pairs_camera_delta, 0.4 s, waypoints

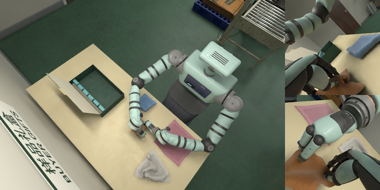R -23 265 1159, -29 18 94, 67 74 6, 4, tips 17 30 104, 22 48 105, 4 47 104. L 30 217 1185, -29 18 94, 66 75 6, 1, tips 8 -33 103, 19 -45 105, 3 -49 105. Base. Camera 1257, 7 -41 -91

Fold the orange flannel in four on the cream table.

R: position x=+14 y=+14 z=-1 rotation rx=+0.1 ry=-0.1 rz=+0.0 grip=-4 thumb thumb_x=+0 thumb_y=+28 thumb_z=-14 index index_x=-6 index_y=-17 index_z=-8 middle middle_x=+0 middle_y=-8 middle_z=-4 | L: position x=+14 y=+14 z=-1 rotation rx=+0.1 ry=-0.1 rz=+0.0 grip=-1 thumb thumb_x=+8 thumb_y=-25 thumb_z=-12 index index_x=-3 index_y=+16 index_z=-8 middle middle_x=+1 middle_y=+9 middle_z=-4 | base forward=+0 left=+0 turn_left=+0.0
